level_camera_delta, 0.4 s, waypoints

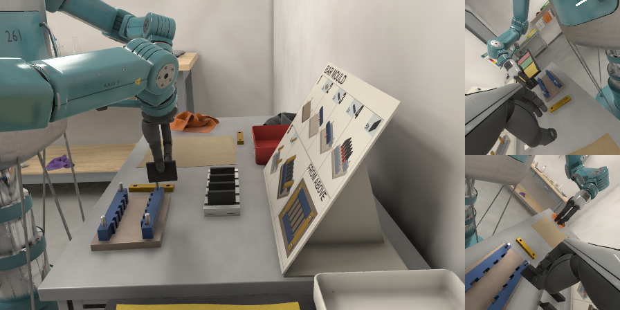R -146 271 723, 1 100 0, -4 0 100, 3, tips 15 36 124, 20 54 126, 4 55 125. L -190 233 955, 0 100 -1, -10 1 99, 36, tips 15 -21 124, 21 -72 125, 4 -73 125. Base. Camera 383, -1 34 94, 100 3 0

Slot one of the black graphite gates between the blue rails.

R457509432500499500497t501518493i500486494m500496498 L500500500500500500501t500500500m500501500
